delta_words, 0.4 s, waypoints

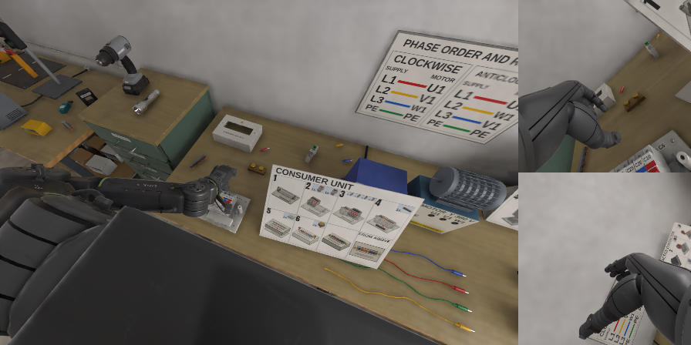R 502 22 156, -16 -8 98, 97 15 17, 81, tips 13 -10 103, 18 89 104, 3 89 105, -11 90 102, -24 88 86. L -96 574 327, 8 96 28, -37 29 -88, 23, tips 13 -14 105, 13 -64 105, 5 -37 62, -8 -34 56, -18 -33 51. Base. Head 22 58. Camera 1516, 0 85 53, 100 0 0

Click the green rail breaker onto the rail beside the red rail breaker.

R right 2 down 2 away 5 tipaway 0 L right 1 down 1 away 3 tipaway 0 close 1t500500499i500500500m500500500r500500500l500500500 B594503498 E499500
